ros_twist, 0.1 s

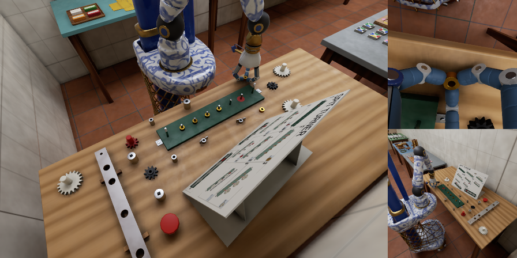R 305 230 845, 0 0 -100, 34 94 0, 15, tips 0 -17 132, 13 7 132, -12 7 132. Base. Camera 771 -299 1423, -51 26 -82, 52 86 -5

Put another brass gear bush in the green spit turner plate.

twist: {linear: {x: 0.021, y: -0.028, z: 0.132}, angular: {x: 0.00, y: 0.00, z: -0.09}}
gripper: {position: 0.000}
thumb: {thumb_x: 0.000, thumb_y: 0.000, thumb_z: 0.000}
index: {index_x: 0.000, index_y: 0.000, index_z: 0.000}
middle: {middle_x: 0.000, middle_y: 0.000, middle_z: 0.000}
cmd_vel: {linear: {x: 0.000, y: 0.000}, angular: {z: 0.00}}
